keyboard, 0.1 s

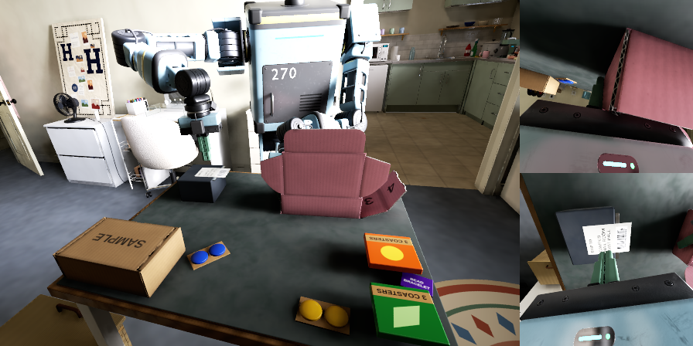R -175 276 718, 4 100 -4, 100 -4 -4, 0. L 45 377 639, -19 68 -70, 98 7 -19, 12. Base. Camera 419, -3 43 90, 100 6 0

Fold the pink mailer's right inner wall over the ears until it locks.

R> z5 L> x2
